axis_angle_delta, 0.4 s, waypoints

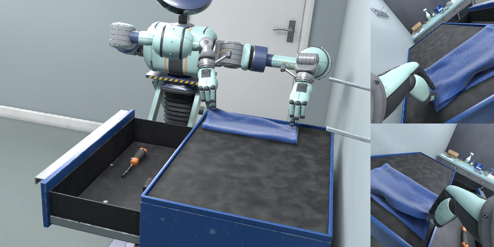R 435 247 212, -3 20 -98, 99 13 0, 0, tips 16 38 123, 16 55 124, 7 45 63, -10 43 55. L 430 528 199, 1 0 -100, -100 1 -1, 1, tips 15 -35 125, 16 -58 125, 7 -43 74, -10 -40 66. Camera 1979 574 779, -89 -25 -38, -29 96 6

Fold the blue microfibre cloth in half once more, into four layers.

right position: 0.0 0.0 0.0; thumb: 0.1 0.8 -0.2; index: 0.2 -0.8 -0.3; middle: 0.0 0.0 0.0; ring: 0.0 -0.1 0.0
left position: -0.1 0.1 -1.6; gripper: 0.8; thumb: 0.0 0.5 0.0; index: -0.1 -0.5 0.0; middle: 0.0 0.0 0.0; ring: 0.0 0.0 0.0
